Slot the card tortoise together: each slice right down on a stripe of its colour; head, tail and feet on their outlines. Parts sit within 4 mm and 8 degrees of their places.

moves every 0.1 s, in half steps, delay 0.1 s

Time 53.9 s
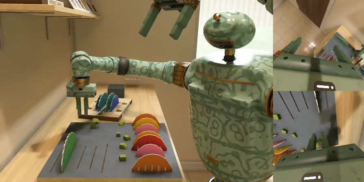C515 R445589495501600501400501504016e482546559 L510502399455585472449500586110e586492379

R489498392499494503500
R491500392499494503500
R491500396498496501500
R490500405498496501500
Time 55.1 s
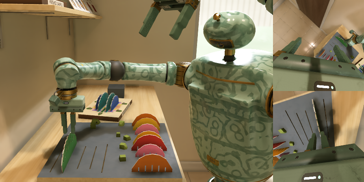C515 R441591457500600500400500498016e476544520 L510502399455585473449500586110e586492379

R497532503
R501530502
R503518501
hold
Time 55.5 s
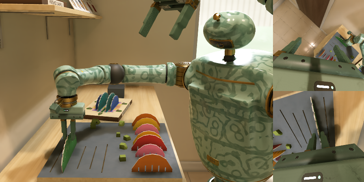C515 R441598457500600501400500498016e476548521 L510502399455585473449500586110e586492379

hold
R500498500498500501484
hold
hold
hold
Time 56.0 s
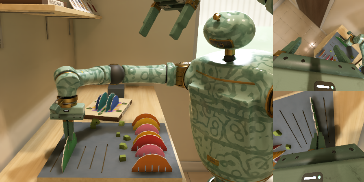C515 R441598457500600500400500498002e476549521 L510502399455585473449500586110e586492379

R501496502
R501482502500500500500
R501462504
R504438516
R507426534
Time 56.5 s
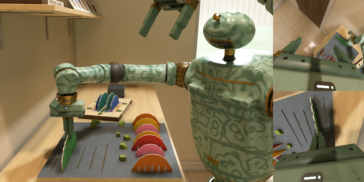C515 R441594457500600500400500498002e476546522 L510502399455585473449500586110e586492379

R510432563500502500500
R513450587502504499500
R516470604502506499500e509494591
R515484608501506497500
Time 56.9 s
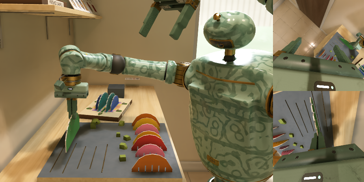C515 R443580470499600500400499499002e477539534 L510502399455585473449500586110e586492379

R515494608503504497500
R515498608504504499500
R516500610502506499500
R516500610502506499500
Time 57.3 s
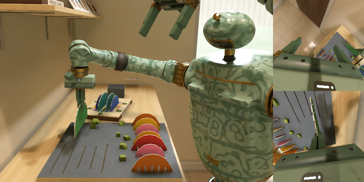C515 R445578493499600501400499503002e481539555 L510502399455585473449500586110e586492379

R516498610502504499500
R513498609502504499500
R513500609502506499500
R515500608
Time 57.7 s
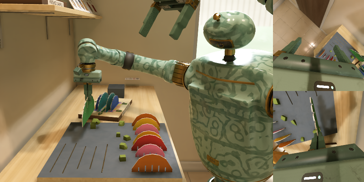C515 R448578517499600502400499506002e491541573 L510502399455585473449500586110e586492379

R516500610502504499500
R516500610503506497500
R513498609504506499500
R513498609502504499500
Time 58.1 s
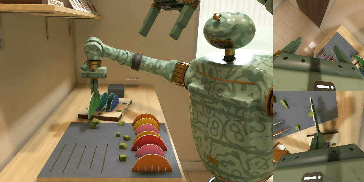C515 R451578541500600502401500510002e503545586 L510502399455585473449500586110e586492379

R513498609502504499500
R514500611502506499500
R514500611504506499500
R514498611504506500500e546498524 Le500500500
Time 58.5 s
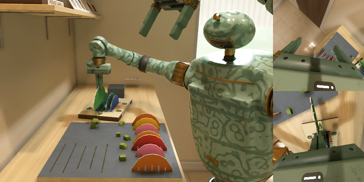C515 R454577564501600503401500514002e514549594 L510502399455585473449500586110e586492379

R514500611e550486523
R515506608502504499500e547482520
R513524596502504499500e541486516
R510540580503504501500e533488513
